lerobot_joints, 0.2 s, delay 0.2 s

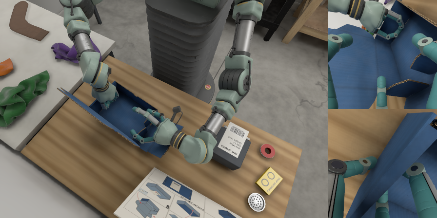R joints 80 14 -96 68 -132 102 120, 571 -102 13, 0 -12 -99, 10 99 -12, 2, tips 0 -17 143, 5 2 142, -5 2 141. L joints 52 21 -33 44 -94 106 114, 593 96 110, -5 -99 -15, -85 12 -51, 100, tips 0 58 147, 50 -29 147, -50 -31 147. Torso joints 325. Base. Camera 765 308 731, -36 -23 -90, -51 86 -1
{"right_j1.pos": 79.8, "right_j2.pos": 14.5, "right_j3.pos": -95.7, "right_j4.pos": 68.5, "right_j5.pos": -131.9, "right_j6.pos": 102.5, "right_j7.pos": 119.6, "right_grip.pos": 1, "right_thumb_x.pos": 0.0, "right_thumb_y.pos": -17.1, "right_thumb_z.pos": 142.5, "right_index_x.pos": 4.5, "right_index_y.pos": 1.7, "right_index_z.pos": 141.7, "right_middle_x.pos": -4.9, "right_middle_y.pos": 1.9, "right_middle_z.pos": 141.2, "left_j1.pos": 52.3, "left_j2.pos": 21.2, "left_j3.pos": -32.6, "left_j4.pos": 43.7, "left_j5.pos": -94.3, "left_j6.pos": 106.1, "left_j7.pos": 113.8, "left_grip.pos": 71, "left_thumb_x.pos": 0.0, "left_thumb_y.pos": 58.1, "left_thumb_z.pos": 146.5, "left_index_x.pos": 49.9, "left_index_y.pos": -29.1, "left_index_z.pos": 146.5, "left_middle_x.pos": -49.8, "left_middle_y.pos": -30.6, "left_middle_z.pos": 146.5, "t1.pos": 324.9, "forward.pos": 0.0, "left.pos": 0.0, "turn_left.pos": 0.0}

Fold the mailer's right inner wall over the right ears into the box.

{"right_j1.pos": 72.8, "right_j2.pos": 23.5, "right_j3.pos": -84.9, "right_j4.pos": 73.7, "right_j5.pos": -126.3, "right_j6.pos": 91.3, "right_j7.pos": 118.2, "right_grip.pos": 14, "right_thumb_x.pos": 0.0, "right_thumb_y.pos": 4.2, "right_thumb_z.pos": 130.6, "right_index_x.pos": -22.4, "right_index_y.pos": -12.6, "right_index_z.pos": 118.6, "right_middle_x.pos": 21.0, "right_middle_y.pos": -11.6, "right_middle_z.pos": 119.1, "left_j1.pos": 52.5, "left_j2.pos": 20.2, "left_j3.pos": -33.9, "left_j4.pos": 39.0, "left_j5.pos": -94.9, "left_j6.pos": 107.6, "left_j7.pos": 112.7, "left_grip.pos": 84, "left_thumb_x.pos": 0.0, "left_thumb_y.pos": 62.7, "left_thumb_z.pos": 146.1, "left_index_x.pos": 50.1, "left_index_y.pos": -29.3, "left_index_z.pos": 146.5, "left_middle_x.pos": -82.9, "left_middle_y.pos": -15.5, "left_middle_z.pos": 137.5, "t1.pos": 323.9, "forward.pos": 0.2, "left.pos": 0.0, "turn_left.pos": 0.0}
